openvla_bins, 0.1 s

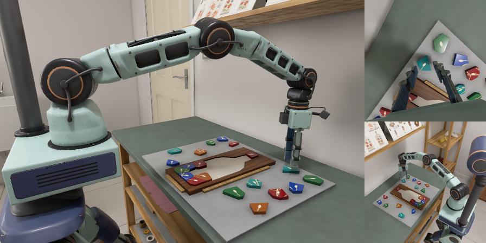R 389 130 811, 1 96 27, -13 27 -95, 52. Base. Camera 419, -3 -96 -27

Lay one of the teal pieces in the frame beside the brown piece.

130 128 129 128 128 128 95 128 128 128
